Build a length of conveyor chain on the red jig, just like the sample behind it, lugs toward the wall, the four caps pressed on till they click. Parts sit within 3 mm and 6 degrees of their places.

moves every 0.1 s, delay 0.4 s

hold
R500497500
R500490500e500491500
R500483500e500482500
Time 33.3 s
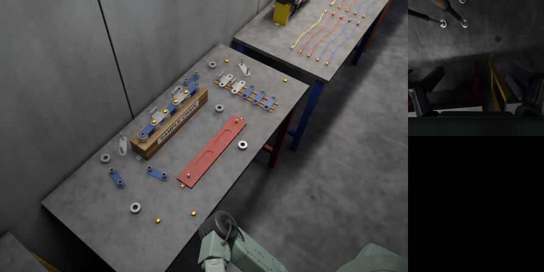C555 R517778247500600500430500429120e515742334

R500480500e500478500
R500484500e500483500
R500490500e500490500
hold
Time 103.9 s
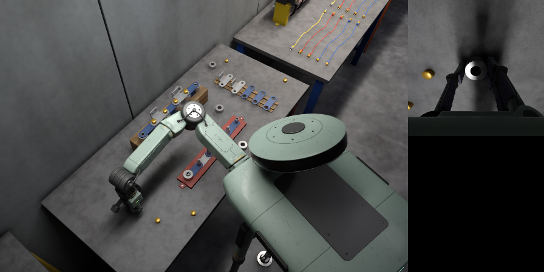C555 R433810381500600500420500561043e492746449

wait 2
R501491501
R505482504
R516474513
R529474523
R538478530e540494528
R542484532
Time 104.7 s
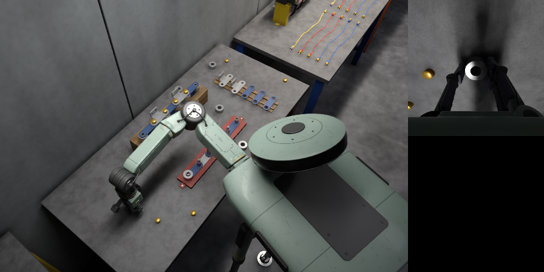C555 R434808381500600500420500561043e493745450

R543488533
R543489533
R544489534
R543490534
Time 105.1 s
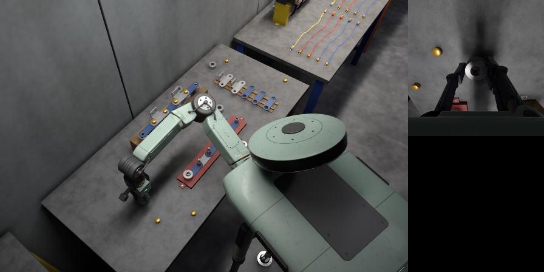C555 R446798391499600500420499561043e508741460

R543490534
R544490534
R544490534500500499500
R544491534
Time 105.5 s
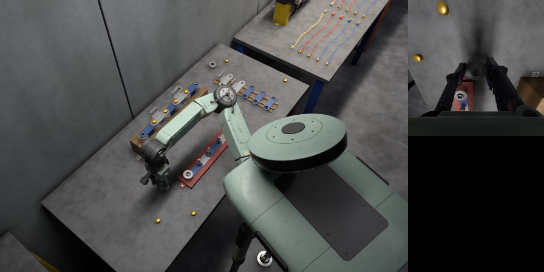C555 R464794405499600500420499561043e530742470

R543494534e565505498
R542498532e565503492
R531504523e550500490
R518509514e533497491
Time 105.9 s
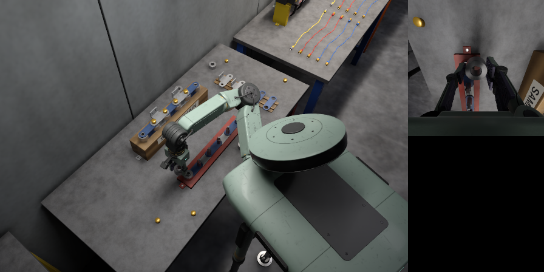C555 R482790419499600500420499561043e555747474

R508507507e517493493
hold
hold
hold
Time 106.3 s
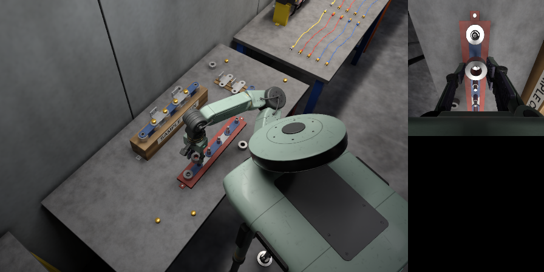C555 R497790430500600500420500561043e576748471

R499502501
R499505501
R499513500
R499519500
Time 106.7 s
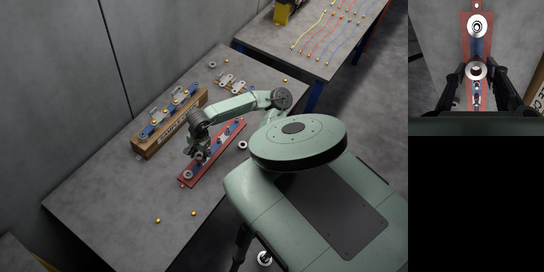C555 R498791431500600500420500561043e578747470

R500524500
R500525500
R500519500
R500510500
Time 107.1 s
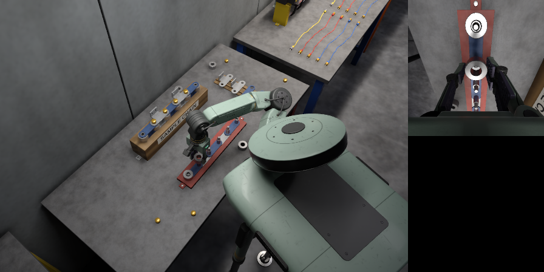C555 R498796431500600500420500561042e578749471

R500503500
R500501500
hold
hold
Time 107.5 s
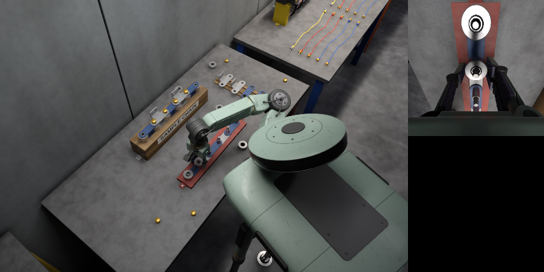C555 R498805431500600500420500561042e578753472

R500501500500500500513
hold
hold
hold
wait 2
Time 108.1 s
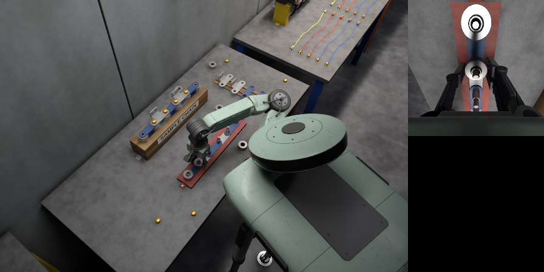C555 R498805431500600500420500561044e578753472

R500495500
R500487500
R502476501
R506464503
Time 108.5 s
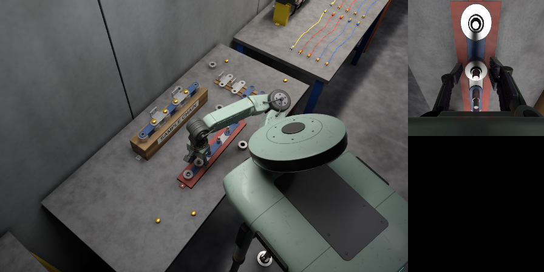C555 R498805431500600500420500561056e578753472

R516464509500500500507
R531476517e541497482
R543490523e557500472
R548496525e564498462
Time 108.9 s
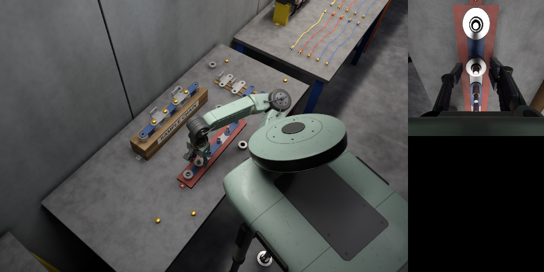C555 R498798432500600500420500561056e579749470

R547500524e559498457
R547503524e555501454
R548504525e549501451
R547506525500500499500e543499449
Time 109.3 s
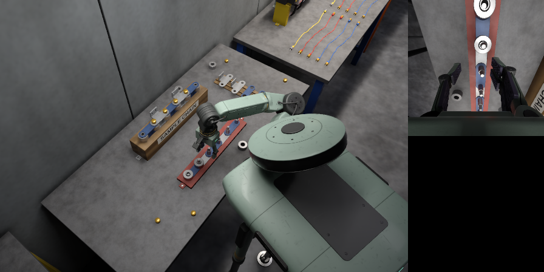C555 R512789439499600500420499561063e600749460

R544510523e534503454
R541516521e528504457
R532520517e520501465
R519521510e510503481
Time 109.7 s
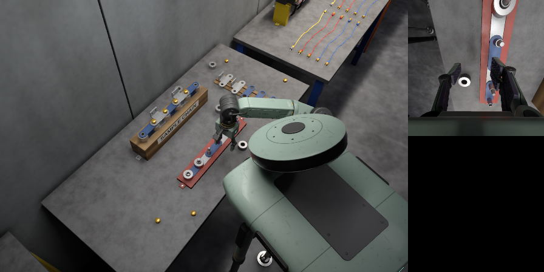C555 R532790449499600500420499561063e622749439

R507516504e504505494
hold
hold
hold
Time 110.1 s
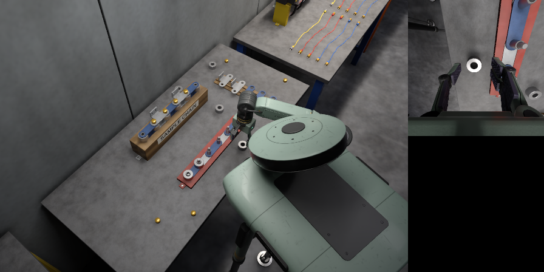C555 R547797457500600500421500561063e631751425

R500500500
R500501500
R500505501
R501511502
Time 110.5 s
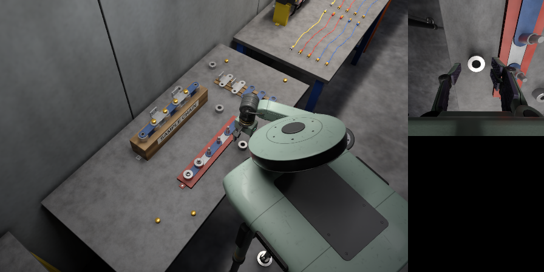C555 R548800458500600500420500561063e631752425

R501517502500499500500
R500520501
R500517500
R500511500500500500500
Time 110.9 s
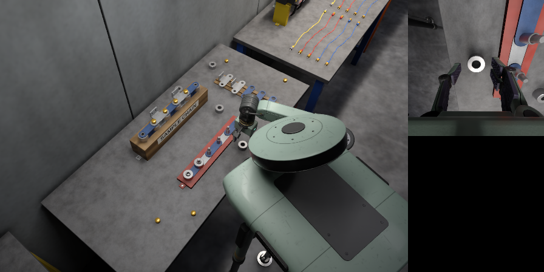C555 R548802458500600500420500561063e631753425

R500505500
hold
hold
R500500500500500500460
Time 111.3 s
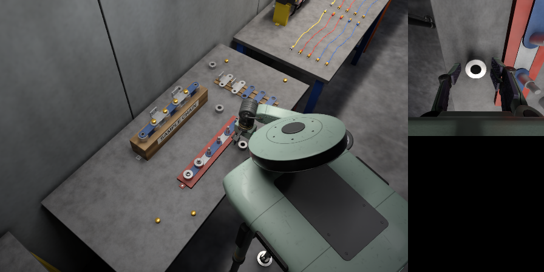C555 R548809458500600500420500560063e632757426

R500501500500500500460
R500501500500500500460
R500500500500500500460
R500500500500500500460
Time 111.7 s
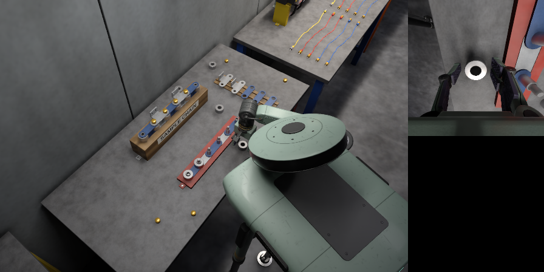C555 R548809458500600500420500560061e632757426

R500500500500500500490
R500500500500500500490
R500500500500500500490
hold
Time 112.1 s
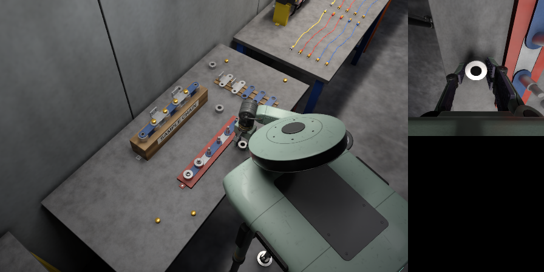C555 R548810458500600500420500560043e632757426

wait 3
R500491500
R498480500
R491467498
R481459494
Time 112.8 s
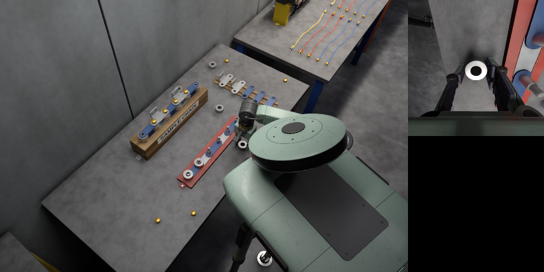C555 R548810458500600500420500560042e632757426

R468462490
R458472487e470465527
R451481485e464467532
R448488484e459483542
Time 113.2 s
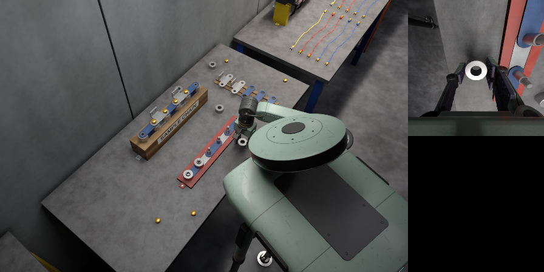C555 R546800458500600500420500560042e629750428

R448494484e456492545
R451500485e454501544
R463506489e464503532
R479511493e480504518
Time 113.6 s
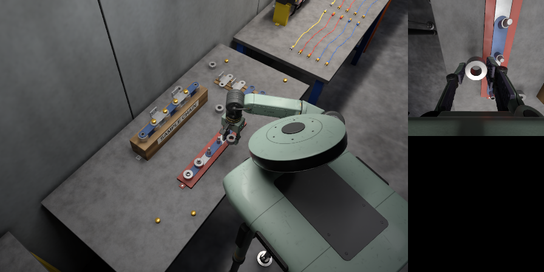C555 R528789452501600500420501560042e614738442

R491508497
hold
hold
hold
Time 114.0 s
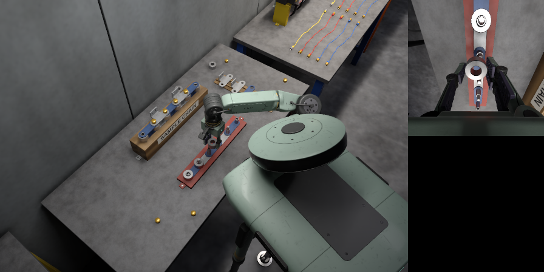C555 R510790447501600500420501560042e599738456

R500501501
R500504501
R500511500
R500519500
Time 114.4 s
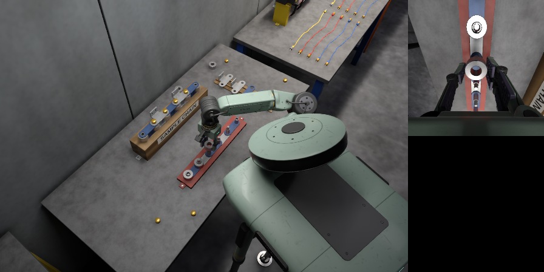C555 R509792446500600500420500560042e598738456

R500524500
R500525500
R500518500
R500511500
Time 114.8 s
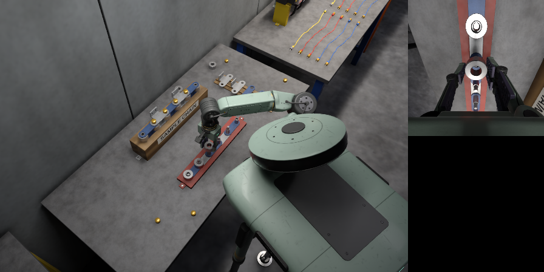C555 R509796446500600500420500560042e598740457

hold
hold
hold
R500500500500500500513
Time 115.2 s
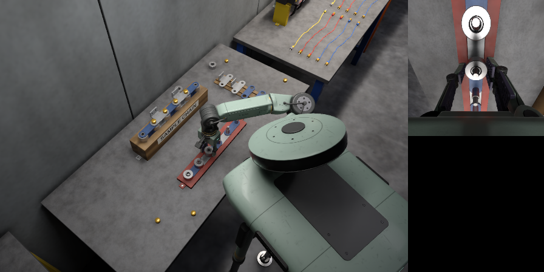C555 R509805446500600500420500560042e598743459

hold
hold
hold
hold
hold
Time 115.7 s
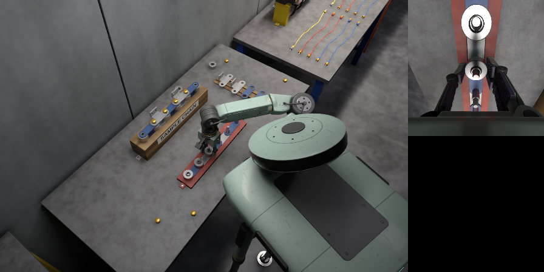C555 R509805446500600500420500560045e598743459

R500498500
R500493500
R500485500
R501479500
R500478500
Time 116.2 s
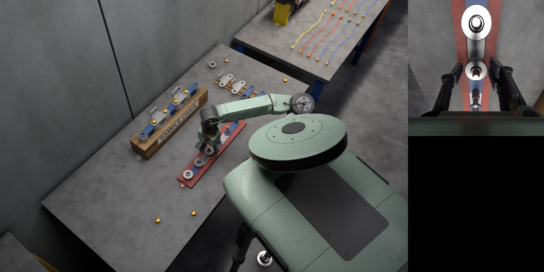C555 R509805446500600500420500560056e598743459

R500482500
R500489500
R500496500
hold
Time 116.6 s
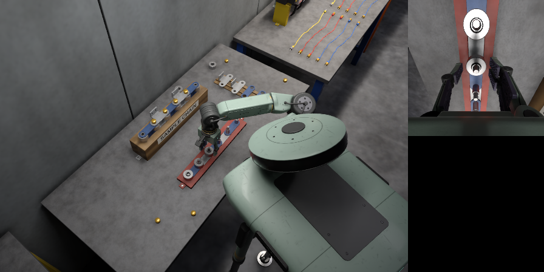C555 R509798446500600500420500560056e599740457

hold
hold
B500498500
B501495500
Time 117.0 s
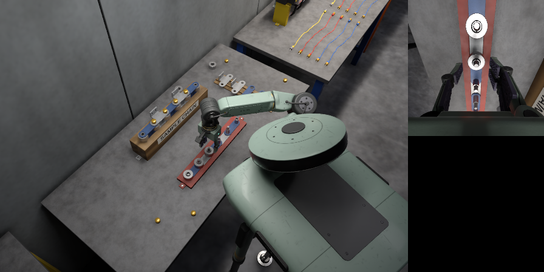C555 R509794446500600500420500560056e598740457

B503490500
B505485500
B506480500
B507475500
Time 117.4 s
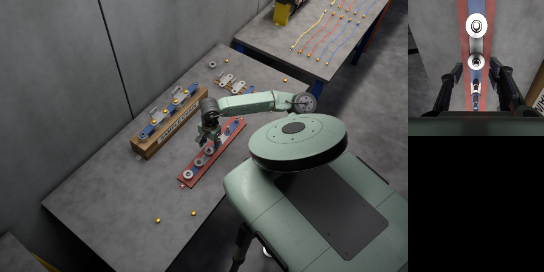C555 R509794447500600500420500560056e599739458

B509471500
B510467500
B511464500
B511461500
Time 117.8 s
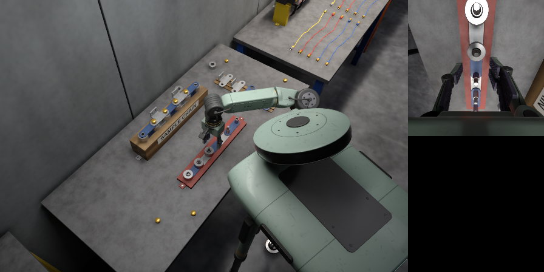C555 R514794453500600500420500560056e604739464

B512458500
B512456500
B513455501
B514455501
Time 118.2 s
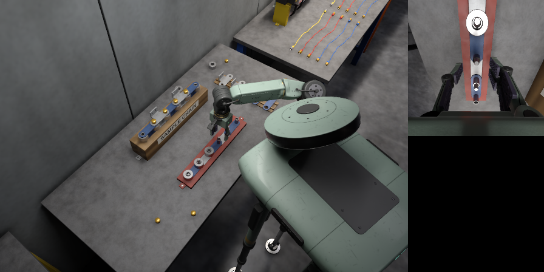C555 R524794466500600500420500560056e613739476

B513457500
B512457500
B512457500
B512460500
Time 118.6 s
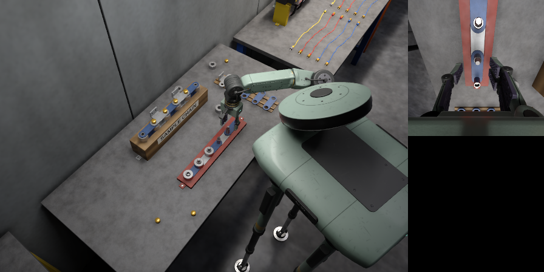C555 R536794481500600500420500560056e625740492

B511463500
B510466500
B509470500
B507475500
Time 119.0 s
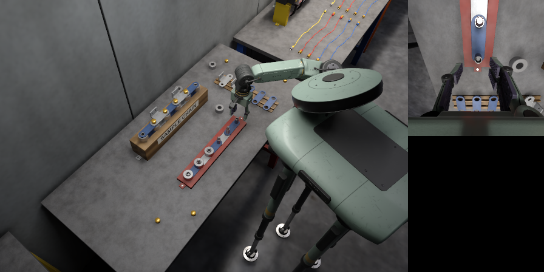C555 R547794495500600500420500560056e637740506

B506479500
B505484500
B503489500
B502494500
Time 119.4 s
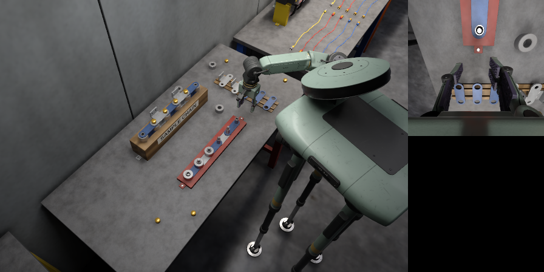C555 R555794506500600500420500560056e645740517

hold
hold
R499499500500500500507
R496492501
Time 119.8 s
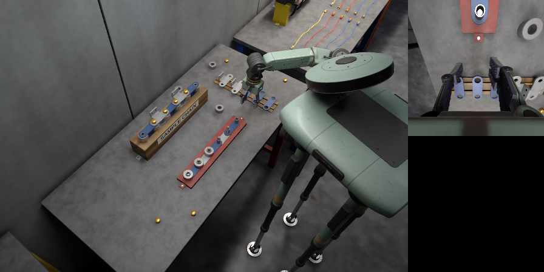C555 R559794510500600500420500560056e648740521

R491484504
R477478510e475496513
R464476515e460500522
R456478518e453496521
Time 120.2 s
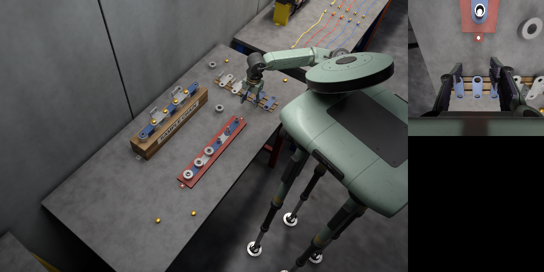C555 R558793510500600500420500560063e647739521

R453481519
R452483519
R451483520
R451484520
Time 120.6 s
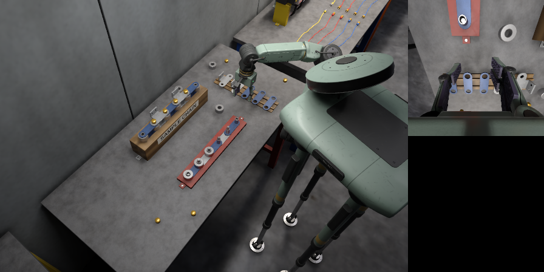C555 R545783516500600500420500560063e633737528

R451485521
R450488521
R449489521
R449492521
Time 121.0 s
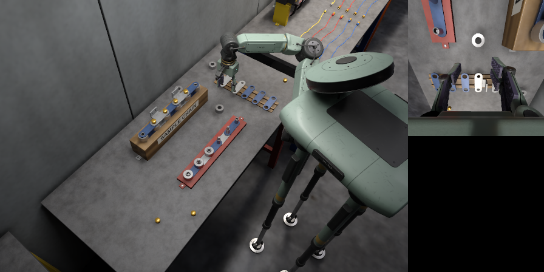C555 R525776524501600499420501560063e613733531

R449494521
R449498522
R449502521
R450510521
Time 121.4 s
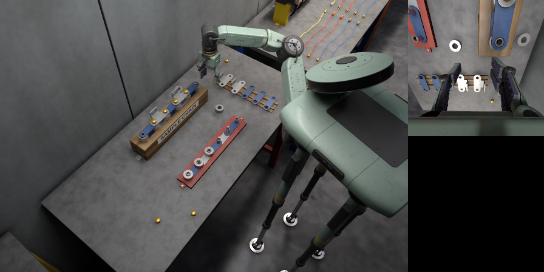C555 R504771533501600499420501560063e591732531

R454518520
R462531517
R470543513
R481550509
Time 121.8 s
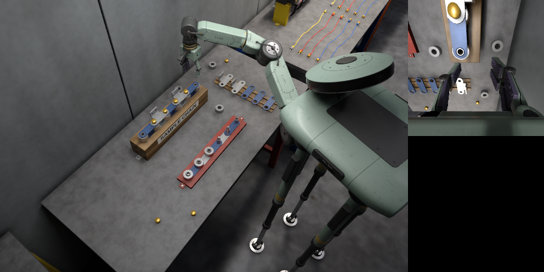C555 R483772541501600499420501560063e568736526

R489550506501501501500
R495541502
R499529501
R500514501
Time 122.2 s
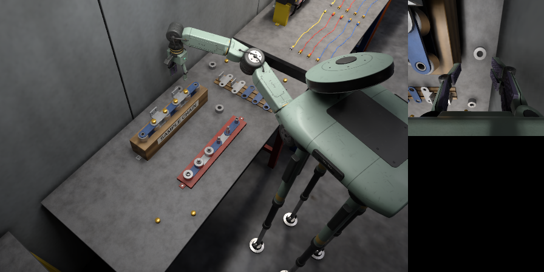C555 R470788547501600499420501560063e555745524

hold
R500500500
hold
R500500500
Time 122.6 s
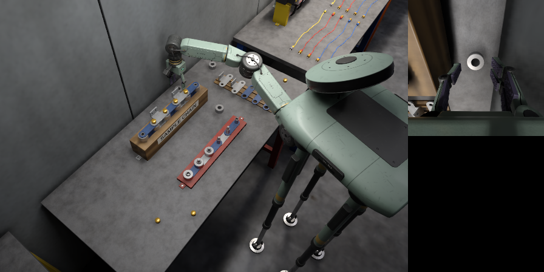C555 R469800547500600500420500561063e556751526

R500504499
R500510498
R500517499500499500500
R500520499
R500517499
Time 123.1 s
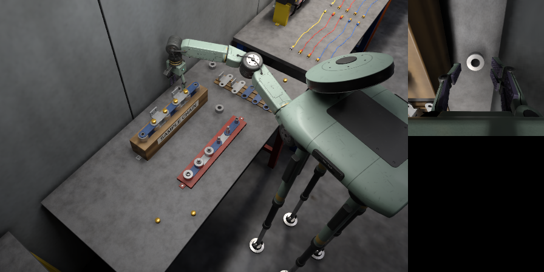C555 R469801547500600500420500560063e556751527

R500511500
hold
hold
R500500500500500500460
